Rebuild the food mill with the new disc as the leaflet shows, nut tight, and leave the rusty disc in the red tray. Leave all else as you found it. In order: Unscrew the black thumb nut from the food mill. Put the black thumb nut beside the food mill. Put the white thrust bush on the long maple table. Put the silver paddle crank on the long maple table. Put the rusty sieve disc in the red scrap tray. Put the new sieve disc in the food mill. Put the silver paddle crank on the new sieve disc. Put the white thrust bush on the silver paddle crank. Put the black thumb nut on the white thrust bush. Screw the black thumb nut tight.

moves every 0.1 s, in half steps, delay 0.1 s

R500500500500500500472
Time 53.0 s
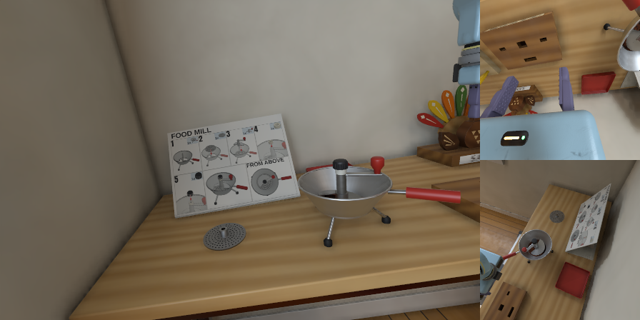C515 R616526354499600499400499500072e633464276

R492500503500504500500
R479502506500510498500
R465504511500532498500
R453504514500560500500
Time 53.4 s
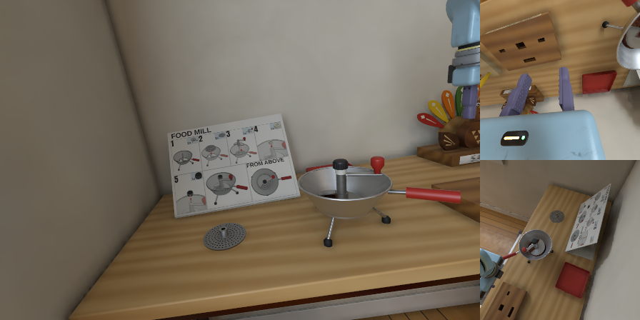C515 R613526355500600499400500506044e632464277

R445504516502576502500
R443506516502580502500
R447504516500578502500
R446504518500580500500
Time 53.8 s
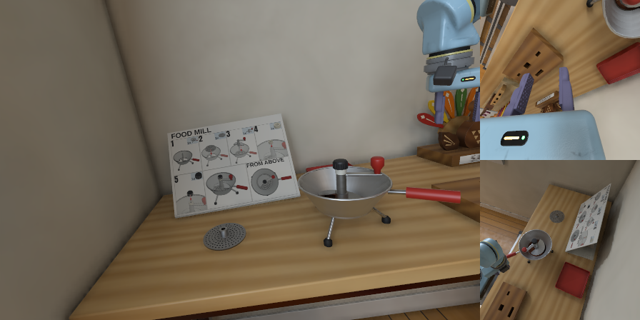C515 R601527358500600500419500559044e631465283

R449506516500578500500
R447506514500580502500
R447506516502582502500
R445506516502582500500
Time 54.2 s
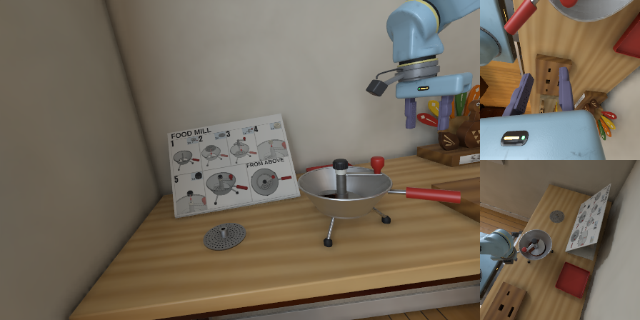C515 R589528362500600499467500594044e628466291

R445506516500582502500
R444506518500582502500
R446506518502582500500
R444508518502584500500
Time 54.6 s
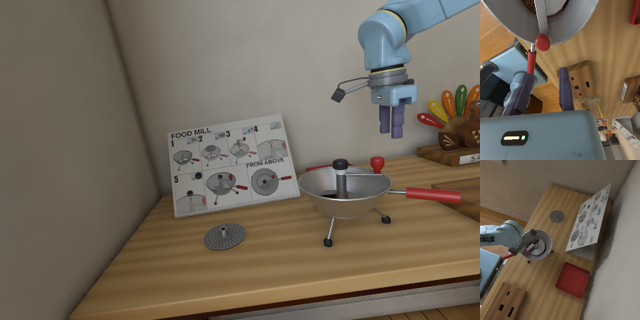C515 R577530365500600500528500596044e623468298

R442510518500586502500
R445512516500584502500
R445512516502582500500
R455512512502562500500
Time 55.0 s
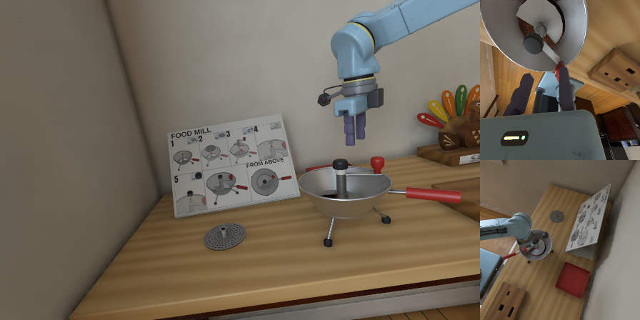C515 R565532369500600500580500559044e616472306

R471512508500532502500
R488508505500514502500
hold
R500500500
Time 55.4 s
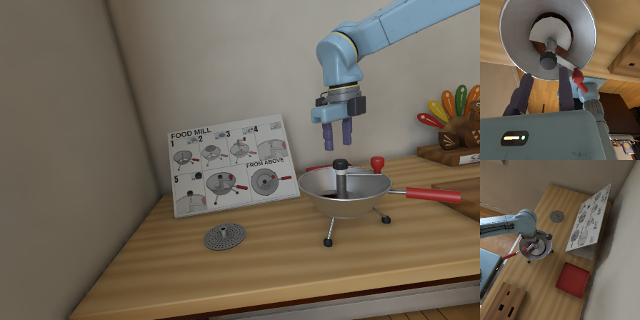C515 R559534371500600499592500539044e611474309

hold
hold
R498506496500492500500
R497514490500484500500
R497528492500486500500
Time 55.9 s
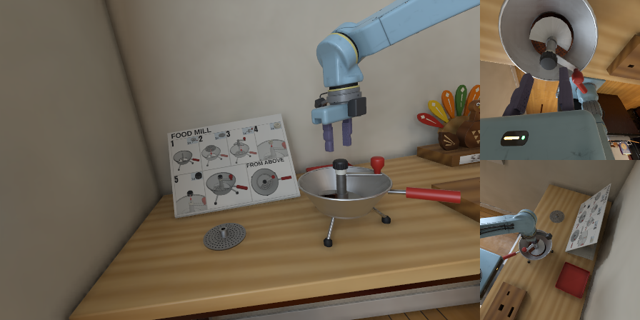C515 R559535370500600500590500543044e611474309

R498538498500492500500
R500540500500496500500
R500534500
R496522498
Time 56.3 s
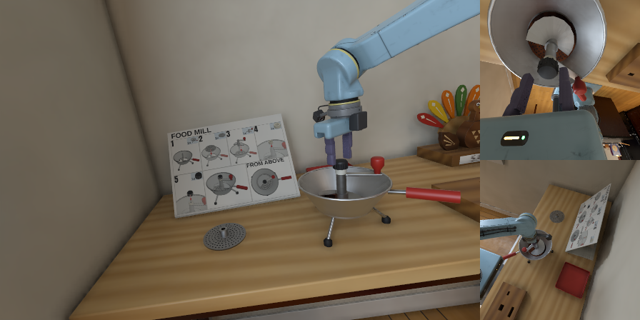C515 R559543369500600500588500548044e610474309

R494514498
R496506498
R496504498
hold
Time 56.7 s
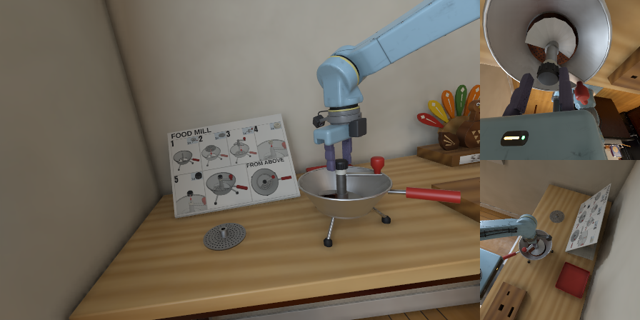C515 R558545369500600500588500548044e610475310

R496502498500500500476
hold
hold
hold
hold
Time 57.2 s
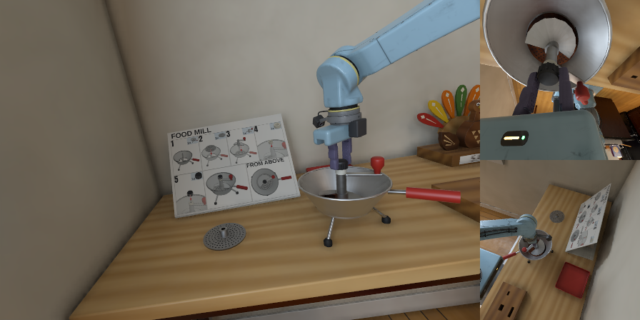C515 R558545369500600500588500548032e610475310

hold
hold
hold
R496502500500486500500
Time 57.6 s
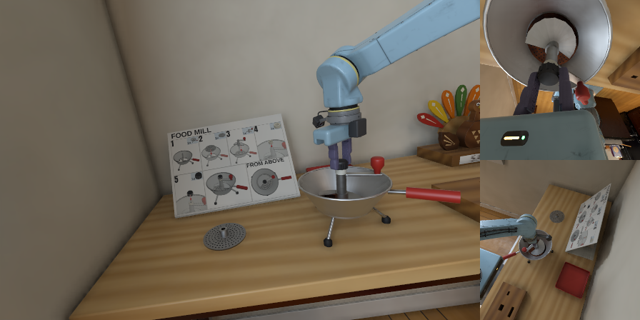C515 R558545369500600500588500548032e610475310

R496504500500470500500
R494504502500448500500e509504515
R492504503498430500500
R488504505498412498500
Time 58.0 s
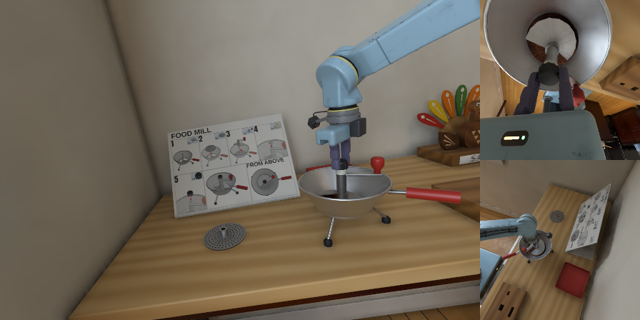C515 R558545370500600501576500565032e611475311

R486504503500398498500
R484504501500394498500
R482504499498396498500
R482506497498392498500
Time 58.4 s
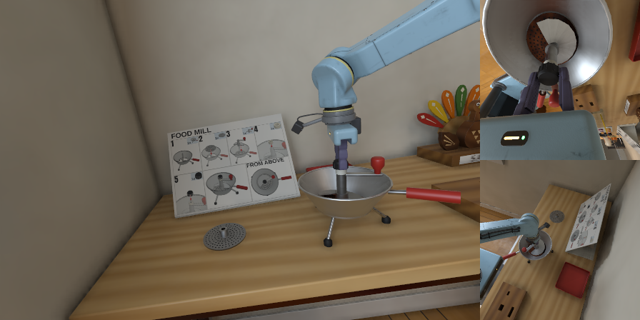C515 R555545371500600501515499599032e612477315

R483506493500390498500
R485504489500390498500e511508519
R485506487500390498500
R487506485498388498500
